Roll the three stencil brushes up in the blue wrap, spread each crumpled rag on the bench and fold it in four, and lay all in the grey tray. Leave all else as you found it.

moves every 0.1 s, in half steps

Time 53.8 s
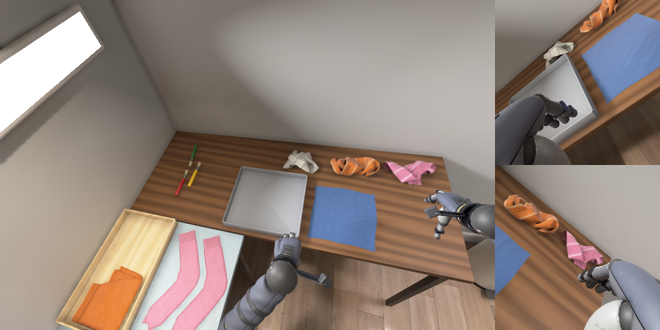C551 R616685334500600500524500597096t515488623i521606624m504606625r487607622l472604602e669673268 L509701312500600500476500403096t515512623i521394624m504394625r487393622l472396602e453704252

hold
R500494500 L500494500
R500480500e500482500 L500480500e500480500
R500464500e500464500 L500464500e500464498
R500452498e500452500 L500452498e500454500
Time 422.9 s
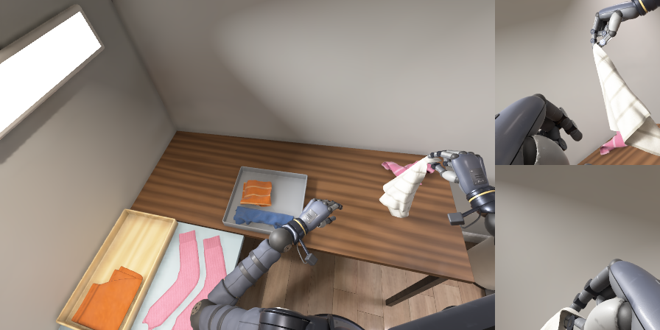C551 R612650363480556580498418557000t516540624i517554625m507545563r490543556l478542551e680615262 L549694346571562534456576452017t515476624i515430625m506456574r490460566l478461559e442701273

L532506491487478477500
L532506491485478477500t500501500
L534508489485480475500
L534508489487480475500
L534506489487480477500
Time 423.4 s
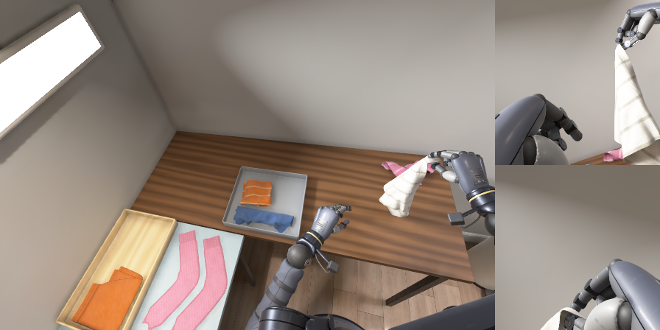C551 R612650363480556580498418557000t516540624i517554625m507545563r490543556l478542551e680615262 L558695344576551541484576437018t515476624i515430625m506456574r490460566l478461559e470721253

L534506489485480477500i500499500
L536506489485480475500
L534506489487480477500
L522504493492488488500t500501500e543496468
L506502498496496496500e480500509
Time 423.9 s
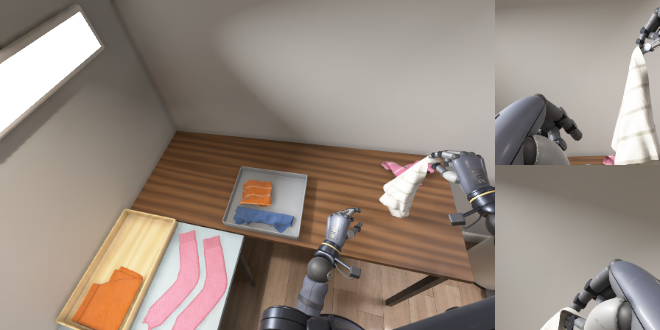C551 R613650363480556580499418557000t516540624i517554625m507545563r490543556l478542551e680615262 L566696342577542547506569428019t515477624i515429625m506457574r490460566l478461559e495723237

L498500502e451504530
Le451502532
Le453500530
Le455498530
Le457496532
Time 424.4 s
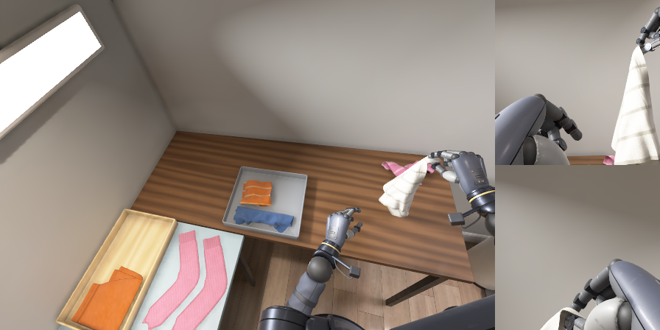C551 R613650363480556580499418557000t516540624i517554625m507545563r490543556l478542551e680615262 L566696342577542547506569428019t515477624i515429625m506457574r490460566l478461559e483723244

Le457494534
Le457494536
Le457492538
Le454488542
Le452484548
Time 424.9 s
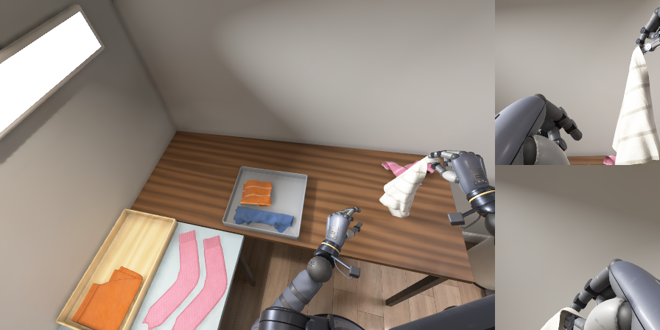C551 R613650363480556580498418557000t516540624i517554625m507545563r490543556l478542551e680615262 L566696342577542547506569428019t515477624i515429625m506457574r490460566l478461559e472721254

Le450480554
Le450476560
L506502498498496494500e476486541
L520504493493488486500
L534506489487482479500
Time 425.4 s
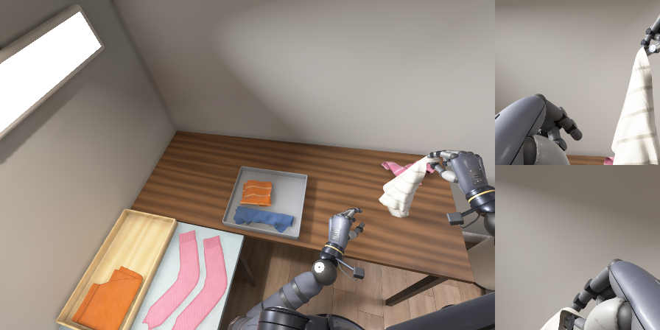C551 R612650363480556580498418557000t516540624i517554625m507545563r490543556l478542551e680615262 L568697342577539550515566426019t515477624i515429625m506457574r490460566l478461559e466719263

L538506487485480477500
L532506489489484480500e572520455
Le514504511
L502502500498498498500e470490557
Le455482578
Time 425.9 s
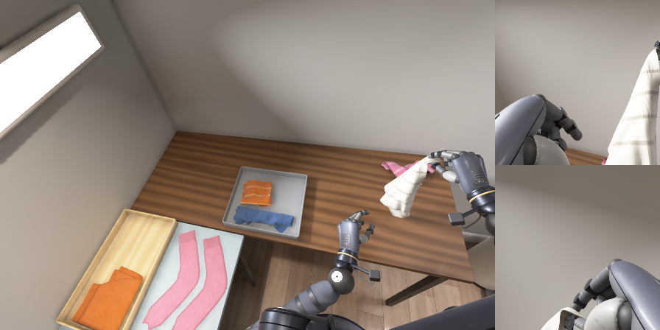C551 R612650363480556580498418557000t516540624i517554625m507545563r490543556l478542551e680615262 L574697340576534555529559424019t515477624i515429625m506457574r490460566l478461559e477723259

Le457478582
Le463474583
Le469470581
Le473466579
Le479462579
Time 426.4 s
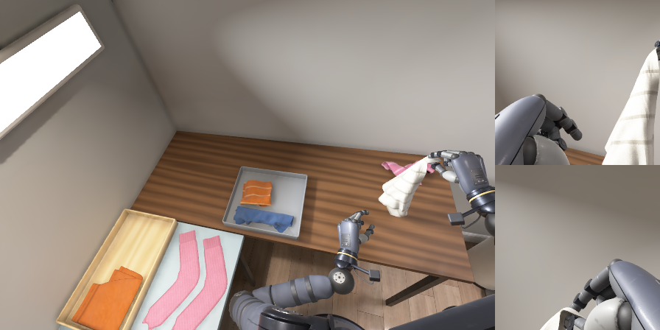C551 R612650363480556580498418557000t516540624i517554625m507545563r490543556l478542551e680615262 L574697340576534555529559424019t515477624i515429625m506457574r490460566l478461559e467716280

Le483460577
Le489458574
Le495456572
Le499454570
Le504452566
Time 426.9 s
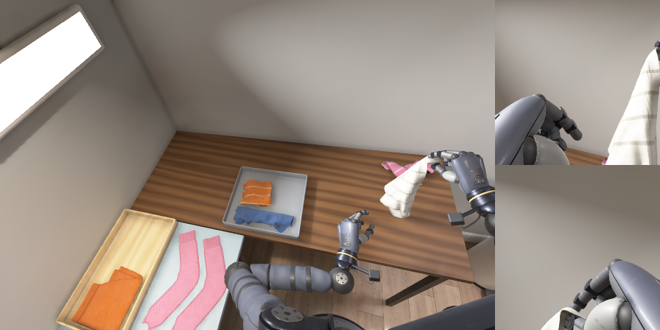C551 R613650363480556580498418557000t516540624i517554625m507545563r490543556l478542551e680615262 L574697340576534555529559424019t515477624i515429625m506457574r490460566l478461559e464704300

L502500500498500498500i500499500e510456560
L514502497494492492500e533488533
L530504491489484484500e560528502
L538506487485480477500e575546481
L540506488485480475500e577548475
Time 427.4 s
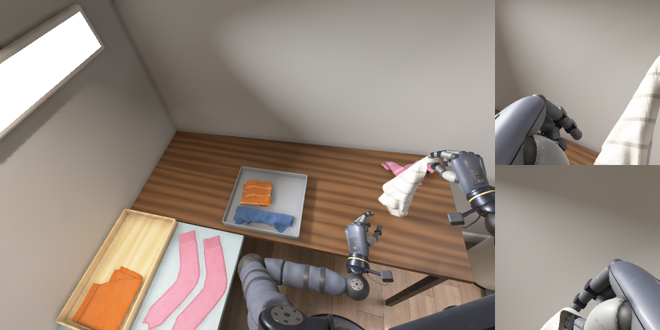C551 R613650363480556580498418557000t516540624i517554625m507545563r490543556l478542551e680615262 L580698339574528561545547424020t515477624i515429625m506457574r490460566l478461559e475704306

L540506488485480475500e579544473
L540508490485480477500e581538469
L540506490485480477500e579532467
L540506490487480477500e579526465
L540506490487480475500e579522465
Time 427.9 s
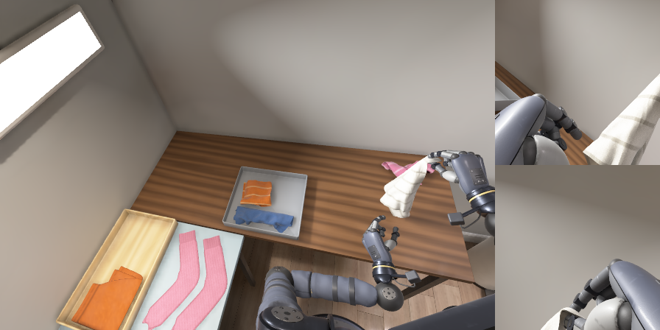C551 R613650363480556580498418557000t516540624i517554625m507545563r490543556l478542551e680615262 L589700337568522570564528429020t515477624i515429625m506457574r490460566l478461559e496714298

L542506490485480475500e581516463
L542506488485480477500e581510463
L542506490485480477500e577500473
L534504491489484482500e565492486
L524502495493488486500e546490496
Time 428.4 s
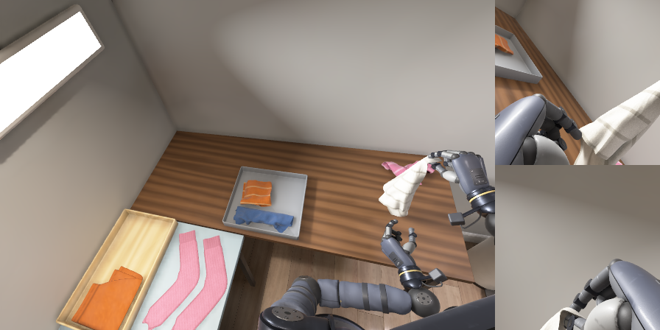C551 R613650363480556580499418557000t516540624i517554625m507545563r490543556l478542551e680615262 L600701334558518579580503440020t515477624i515429625m506457574r490460566l478461559e516715291

L512502496494494492500e526494499
hold
hold
hold
L500500500
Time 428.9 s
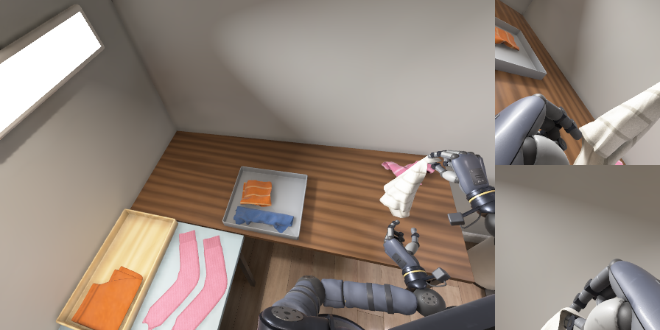C551 R612650363480556580498418557000t516540624i517554625m507545563r490543556l478542551e680615262 L601701334557518580581500442020t515477624i515429625m506457574r490460566l478461559e520715291

hold
hold
hold
hold
hold
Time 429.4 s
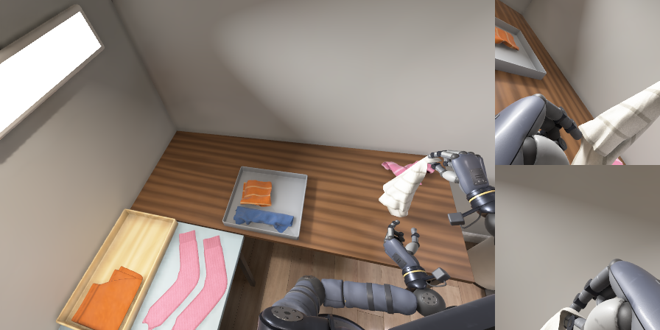C551 R613650363480556580498418557000t516540624i517554625m507545563r490543556l478542551e680615262 L601701334558518580581500442020t515477624i515429625m506457574r490460566l478461559e519715291

hold
hold
hold
hold
R498498500500496500500 L494498500498504496500
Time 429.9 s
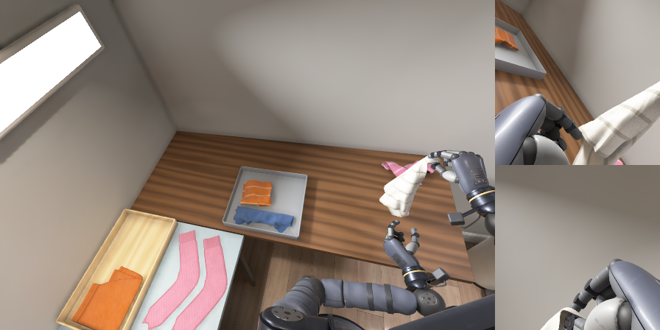C551 R612650363480556580498418557000t516540624i517554625m507545563r490543556l478542551e680615262 L601701334558518580581500441020t515477624i515429625m506457574r490460566l478461559e519715291

R498498502500490500500 L488498500494510492500t500499500
R496496502502484500500 L480498497491518486500t500499500i500501500e454514492
R494496504502480500500 L476496497489524484500e441520482
R494496504502478500500 L474494497489526482500
R494494504502478500500 L474494497489526480500t500499500
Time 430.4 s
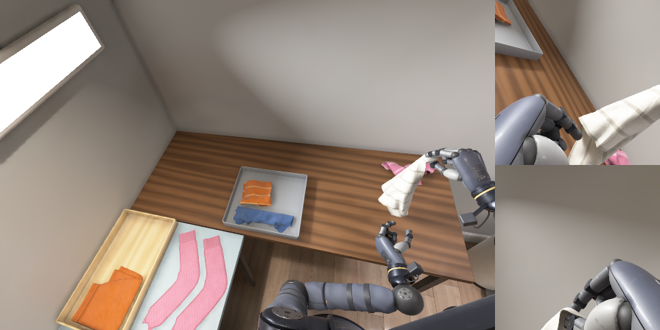C551 R611649363467555577489417555000t516540624i517554625m507545563r490543556l478542551e682619259 L596700333574515566567483428018t515476624i516429625m506457574r490460566l478461559e507718289

R494494504502478498500 L476496499489524480500t500499500
R492492506502478498500 L476496501489524482500
R492492506502478500500 L476496501489526482500i500501500e430498499
R490492504502478500500 L476498503489526482500i499500500e430502485
R490492504502478500500 L478498503487526481500t500495499i500504499m500500499r500499499e435502478
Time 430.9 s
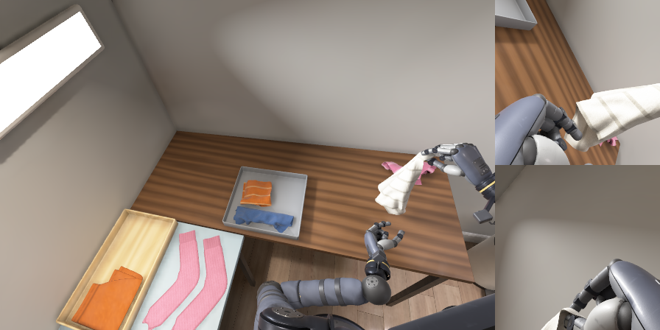C551 R608647364453554570477417550000t516540624i517554625m507545563r490543556l478542551e685627258 L591699332589507545545465418017t515476624i515430625m506457574r490460566l478461559e489718288

R490492506502478500500 L480496503489526482500t500499500i500502500m500500501e439498478
R492494504502482500500e506556508 L484496503491520484500t500496499i500504499m500500499e449496484
R498496504502488500500e502542506 L486498503492516488500t500502500i500500501m500500501e462496489
R498494504502490500500e500518508 L488498502494514490500r500500501e468496491
R492494504502488500500e496488512 L488498502494514490500e466494493
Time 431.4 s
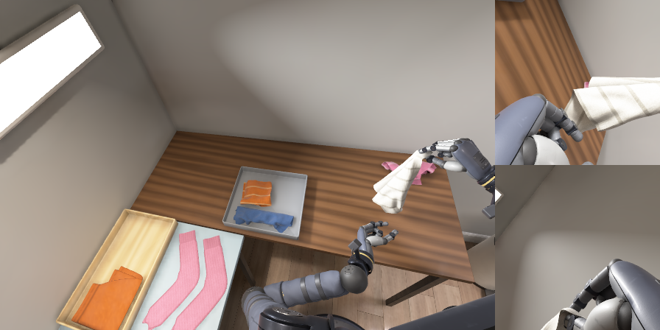C551 R606646366444554563471416546000t516540624i517554625m507545563r490543556l478542551e686638259 L587698332596498529525454415015t515474624i515431626m506457574r490460566l478461559e477718284

R488492506502482500500e489454518 L486498503491520486500e460488493
R486492505500478500500e483438523 L484500507489524482500t500500501e452484494
R486492507500478500500 L482498507489526482500e450480498
R486490507502478500500 L482498505489526482500t500499500i500501499e452478504
R488490508502478500500 L484498505487526481500e454474510
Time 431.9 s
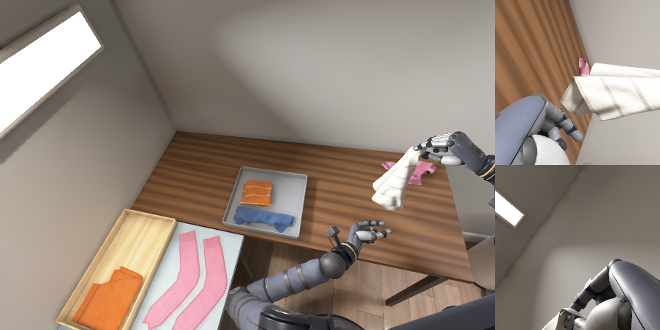C551 R602643367433553552463415538000t516540624i517554625m507545563r490543556l478542551e682626265 L583697333598484509498443418015t515474625i516432625m506457574r490460566l478461559e465713283

R488490506500478498500 L484498507487526481500i499501500e455470518
R486490507500478498500 L484498507489526482500e457464528
R486492507502480500500 L484498507489522480500e463464531
R484490507 L486498507487516477500t500499500i500501500e473474515
R484488507500500500500 L488498506487508475500i500502500e486492495
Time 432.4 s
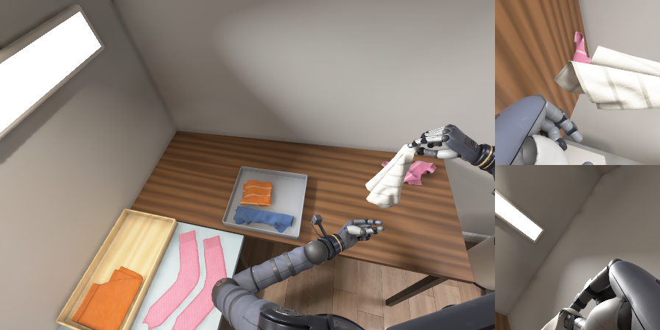C551 R598641369426553542457415531000t516540624i517554625m507545563r490543556l478542551e676620273 L579695334593465493471437428014t515474624i515432626m506457574r490460566l478461559e455706288

R482486505500512498500 L488498504487500473500e501514470
R478486503500522498500 L486498503487494471500t500499500e512530454
R476484503498524500500 L488498506485490471500e518532451
R476486507498524500500 L490498508485490471500
R478486507498522498500 L492498510487490473500
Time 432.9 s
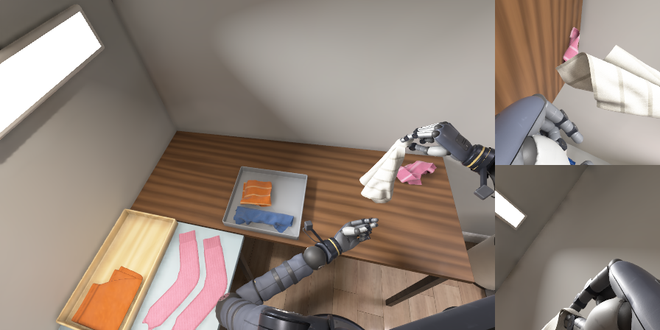C551 R593637371436554555463416540000t516540624i517554625m507545563r490543556l478542551e678623272 L575694337581442505459438433012t515473624i515434626m506457574r490460566l478461559e458711279

R478490507498520498500 L492498510489490476500t500499500i500501499
R474488503500516498500 L494498508489492478500
R482492503500514498500 L496498508491494482500i500501500
R488490504500514500500 L496498508491494484500
R488488506500516500500 L496500508491494482500
